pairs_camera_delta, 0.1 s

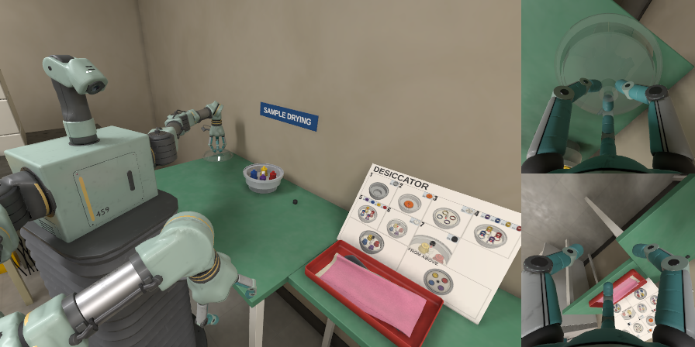R -74 265 550, 16 68 72, 45 -69 56, 80, tips 0 -48 147, 41 24 147, -42 24 147. L -254 -142 1509, -3 90 44, -18 -43 88, 21, tips 0 21 146, 17 -10 146, -13 -8 145. Base. Camera 616, 3 -90 -44

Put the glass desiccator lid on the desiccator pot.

R: position x=+0 y=+0 z=+0 rotation rx=+0.1 ry=+0.0 rz=+0.0 grip=+1 thumb thumb_x=+0 thumb_y=+0 thumb_z=+0 index index_x=+0 index_y=+0 index_z=+0 middle middle_x=+0 middle_y=+0 middle_z=+0 | L: position x=+6 y=-16 z=-15 grip=-14 thumb thumb_x=+0 thumb_y=-20 thumb_z=-10 index index_x=-26 index_y=+15 index_z=-17 middle middle_x=+24 middle_y=+13 middle_z=-16 | base forward=+0 left=+0 turn_left=+0.0
